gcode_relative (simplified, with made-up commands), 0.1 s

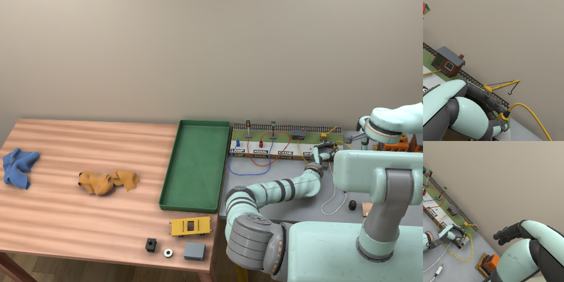R 403 -41 327, 0 0 -100, 100 0 0, 81, tips 13 -10 103, 18 89 104, 3 90 105. L 603 -13 46, 51 -85 -15, -85 -52 1, 6, tips 14 -31 104, 21 -49 106, 4 -50 105. Camera -347 192 1236, 62 16 -77, 11 -99 -11

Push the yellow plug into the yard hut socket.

T2 G91 G1 X-0.2 Y0.4 Z0.1 A0.0 B0.0 C0.0 S3.9
T2 M100 (thumb) -1.1 14.0 4.0
T2 M100 (index) 0.8 -11.1 3.0
T2 M100 (middle) 0.0 -7.0 1.5
